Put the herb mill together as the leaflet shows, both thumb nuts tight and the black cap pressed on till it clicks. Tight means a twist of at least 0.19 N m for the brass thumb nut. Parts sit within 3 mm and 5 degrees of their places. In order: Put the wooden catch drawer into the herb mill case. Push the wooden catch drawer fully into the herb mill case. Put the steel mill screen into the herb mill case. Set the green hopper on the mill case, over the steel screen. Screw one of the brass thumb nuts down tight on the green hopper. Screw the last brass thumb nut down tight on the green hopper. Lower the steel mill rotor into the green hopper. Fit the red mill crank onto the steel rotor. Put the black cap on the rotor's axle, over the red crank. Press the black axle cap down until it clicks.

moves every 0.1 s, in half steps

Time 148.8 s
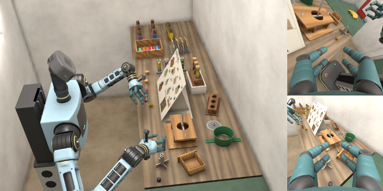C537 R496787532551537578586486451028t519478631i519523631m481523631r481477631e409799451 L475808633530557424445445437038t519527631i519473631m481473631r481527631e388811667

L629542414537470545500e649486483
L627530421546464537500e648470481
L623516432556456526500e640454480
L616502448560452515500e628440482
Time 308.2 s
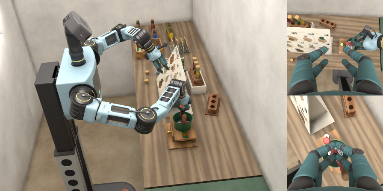C537 R531797605517590539590502457000t519495631i519507631m481508632r481493632e482743518 L507751635546589505511500401036t518526632i519474631m481474631r481526631e448726697

R499526498m500493497
R499528498
R499530498t500503498i500495498
R500532497
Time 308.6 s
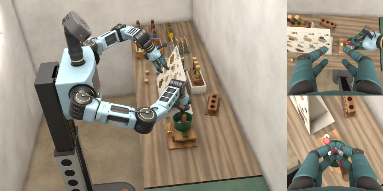C537 R531797605517590539590502457000t519495631i519508631m481509631r481493632e482743519 L507751635546589505511500401036t518526632i519474631m481474631r481526631e448726697

R500532497i500496498r500507497
Rt500503499
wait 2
R500508497t500500499i500498498m500495498r500505498
R500484497t500490500i500508500m500505500r500495500
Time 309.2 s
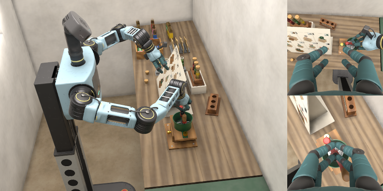C537 R531797605517591539590502457000t519494631i519508631m481509631r481493631e482743519 L507751635546589505511500401036t518526632i519474631m481474631r481526631e448727697

R500454497t500482500i500518500m500515500r500483500
R499428493t500478501i500520501m500519501r500479500
R498434460500502497500t500485500m500515500r500484500 L495498497500500497500
R501460429
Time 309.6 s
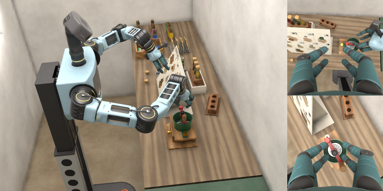C537 R531788602518591539590501456038t519472631i519527631m481526631r481474631e483740516 L507751635547588505511500401036t518526632i519474631m481474631r481526631e448727697

R506500420497502497500
R505532431t500501500i500501500
R501552457t500501500
R499558480
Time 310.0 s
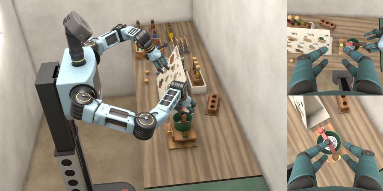C537 R532792592519591538590500456040t519472631i519528631m481528631r481472631e481740507 L508751635547588505511500401036t518526632i519474631m481474631r481526631e448727697

R496556493
R497548497
R497534497
hold
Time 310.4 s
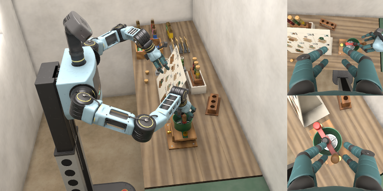C537 R532799591518591538590500456040t519472631i519528631m481528631r481472631e480744507 L508751635547588505511500401036t518526632i519474631m481474631r481526631e448727697

hold
L497502500
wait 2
Rm500493501r500507501
Rm500486497r500514497
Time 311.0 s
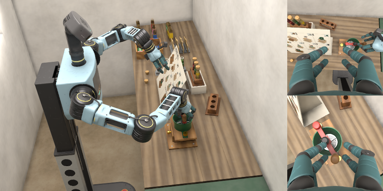C537 R532800591519591538590500456040t519472631i519528631m481525631r481475632e480744507 L508751635547588505511500401036t518526632i519474631m481474631r481526631e448727697

Rm500486497r500514497
Rm500486496r500514496
Rm500487495r500514495
Rm500487495
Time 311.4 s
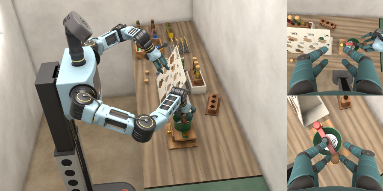C537 R532800591519591538590500456040t519472631i519528631m481517629r481484630e480744507 L508751635547588505511500401036t518526632i519474631m481474631r481526631e448727697

Rm500487495
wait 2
R498502501500498500500
R498502501500496500500
hold
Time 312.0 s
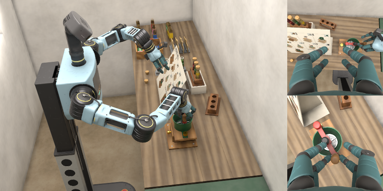C537 R532800592518591538590500457040t519472631i519528631m481517629r481484630e480744507 L508751635547588505511500401036t518526632i519474631m481474631r481526631e448727697

hold
hold
hold
Rm500508500r500492500
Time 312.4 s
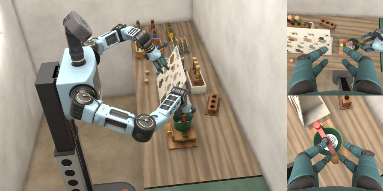C537 R532800592518591538591500458040t519472631i519528631m481517629r481484630e480744507 L508751635547588505511500401036t518526632i519474631m481474631r481526631e448727697

Rm500507499r500493499
hold
Rm500510500r500491500
Rm500507501r500493501
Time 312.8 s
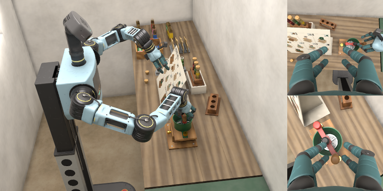C537 R532800592518591538591500458040t519472631i519528631m481524629r481476629e480744507 L508751635547588505511500401036t518526632i519474631m481474631r481526631e448727697

Rm500504502r500495502
hold
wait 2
R499478498r500501500
R496454498
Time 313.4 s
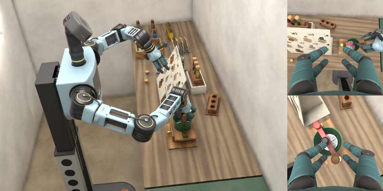C537 R532800592518591538591500458040t519472631i519528631m481528631r481471631e480744507 L508751635547588505511500401036t518526632i519474631m481474631r481526631e448727697

R490424491
R476406481502500499500
R462394467
R447390455503500500500
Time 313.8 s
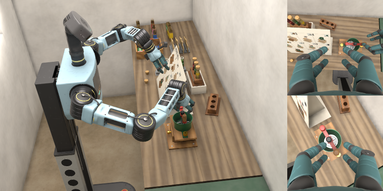C537 R530785589518590539590500457040t519472631i519528631m481528631r481472631e480738502 L508751635547588505511500401036t518526632i519474631m481474631r481526631e448727697

R437392443503498500500
R425402435503498500500
R415424425504498499500
R405452417
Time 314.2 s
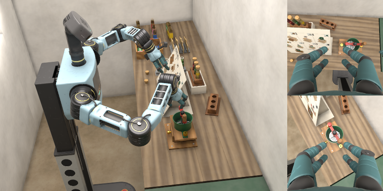C537 R519769579519589541591500458040t519472631i519528631m481528631r481472631e476733489 L508751635547588505511500401036t518526632i519474631m481474631r481526631e448727697

R404486416503500500500
R411512424503500500500
R429526439
R446526457
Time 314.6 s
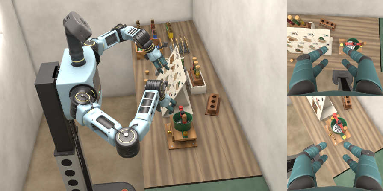C537 R506767568520588542591499458040t519472631i519528631m481528631r481472631e465732474 L507751635547588505511500401036t518526632i519474631m481474631r481526631e448727697

R468518474
hold
hold
hold
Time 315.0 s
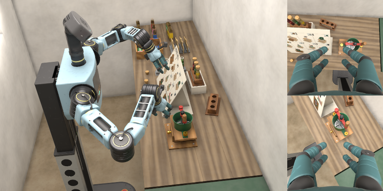C537 R501770564520588542591500458040t519472631i519528631m481528631r481472631e461732471 L508751635547588505511500401036t518526632i519474631m481474631r481526631e448727697

hold
hold
hold
hold
